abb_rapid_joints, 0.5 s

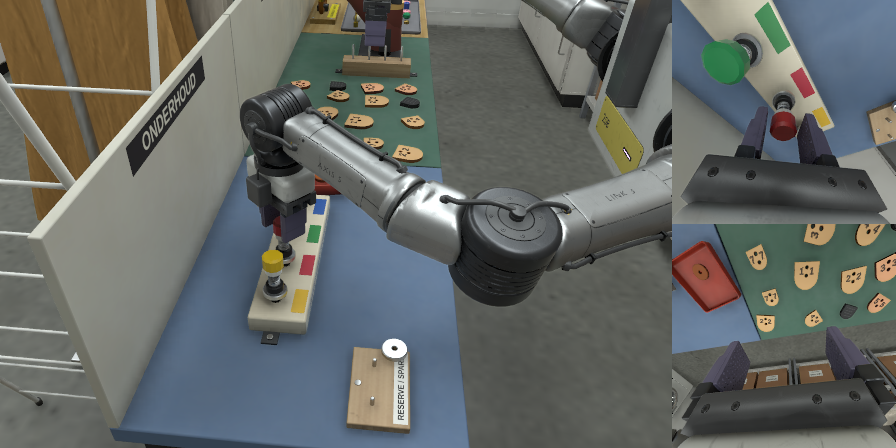R joints 112 43 -93 95 -73 100 -126, 528 -227 243, 0 0 -100, 0 -100 0, 94. L joints 87 36 -77 73 84 -100 -96, 638 262 111, 0 0 -100, -74 68 -1, 39. Torso joints 181. Camera 497 900 608, 8 -79 -61, -99 -10 1
T_ROB_R: MoveAbsJ [111.8,42.8,-92.7,95.2,-72.9,100.5,-126.4], vmax, fine, tool0;
T_ROB_R: g_MoveTo 94.0;
T_ROB_L: MoveAbsJ [87.1,35.9,-77.0,73.3,84.4,-99.8,-96.0], vmax, fine, tool0;
T_ROB_L: g_MoveTo 39.2;
Set_torso [180.7];

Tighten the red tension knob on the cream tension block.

T_ROB_R: MoveAbsJ [111.9,42.8,-92.7,95.1,-72.8,100.6,-126.4], vmax, fine, tool0;
T_ROB_L: MoveAbsJ [86.6,35.4,-75.9,72.9,83.7,-101.0,-35.2], vmax, fine, tool0;
Set_torso [179.0];
